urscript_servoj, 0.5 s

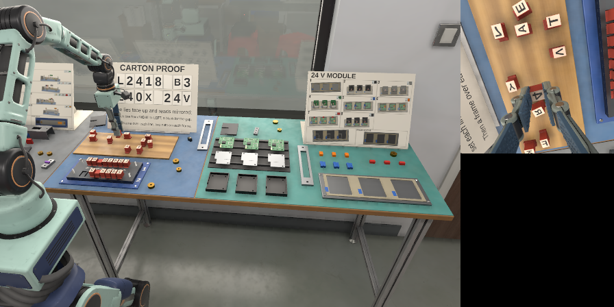R joints -7 41 -9 89 8 50 83, 584 5 76, 1 0 -100, -100 -3 -1, 20. Torso joints 337. Base. Camera -456 -591 746, 80 10 -59, 11 -99 -2
servoj([-0.1163, 0.7149, -0.1564, 1.5584, 0.1382, 0.8670, 1.4519])
rq_move(218)
set_torso([0.337])
set_base([0.000, 0.000, 0.0000])

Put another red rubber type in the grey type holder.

servoj([0.0535, 0.6145, 0.0702, 1.7278, 0.0270, 0.8079, 0.8526])
rq_move(235)
